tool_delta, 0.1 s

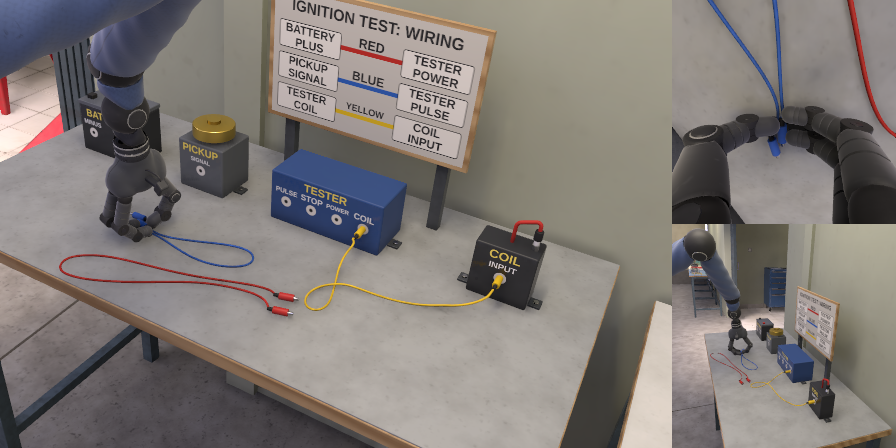R -301 772 1118, 3 99 14, -71 12 -70, 4, tips 0 -17 159, 15 6 161, -15 13 160. Base. Camera 778, 4 55 84, 100 -8 0

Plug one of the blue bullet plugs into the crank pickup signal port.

R501501500500500500496t500504498i500499498m500497499 B500500500
